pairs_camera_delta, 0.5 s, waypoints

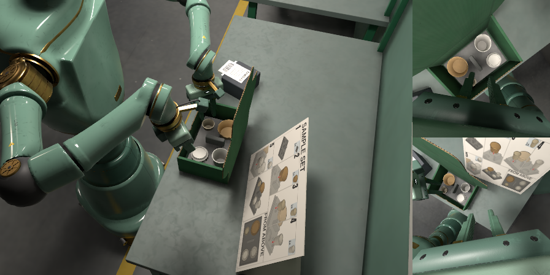R -48 12 937, 29 43 86, 41 75 -52, 30. L 4 -78 1225, 9 72 69, -93 30 -19, 30. Base. Camera 1155, -2 -56 -83

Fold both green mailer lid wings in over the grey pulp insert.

R: position x=+80 y=+9 z=+53 rotation rx=-1.7 ry=-19.5 rz=-26.4 | L: position x=+110 y=-156 z=-30 rotation rx=-1.4 ry=+16.9 rz=+24.4 | base forward=+0 left=+0 turn_left=+0.0
